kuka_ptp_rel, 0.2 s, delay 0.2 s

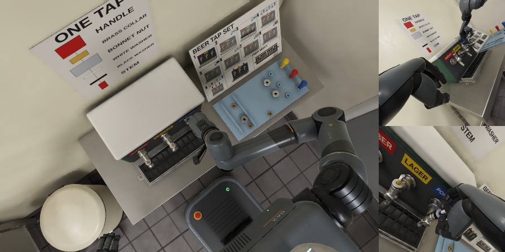R joints 20 47 -64 122 -3 -83 79, 459 -119 986, 3 -11 -99, 100 -8 4, 6, tips 17 31 107, 25 60 108, 6 45 64, -13 42 57. L joints -40 41 9 93 -49 58 69, 330 371 976, 37 -39 -84, -60 59 -54, 22, tips 17 -27 123, 25 -66 124, 6 -66 125, -14 -66 121. Torso joints 842. Base. Camera 316 44 2107, 15 -13 -98, -65 -76 0

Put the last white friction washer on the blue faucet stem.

R: PTP_REL {A1 -0.01, A2 -0.01, A3 -0.02, A4 -0.19, A5 0.00, A6 0.17, A7 0.01}
R: GRIP(6.9)
R: SET_thumb({thumb_x -1.1, thumb_y -4.5, thumb_z 1.1})
R: SET_index({index_x 0.0, index_y 3.1, index_z 0.3})
R: SET_ring({ring_x 0.0, ring_y -1.5, ring_z -0.1})
L: PTP_REL {A1 0.12, A2 0.04, A3 -0.05, A4 -0.10, A5 -0.01, A6 -0.01, A7 0.05}
L: GRIP(22.2)
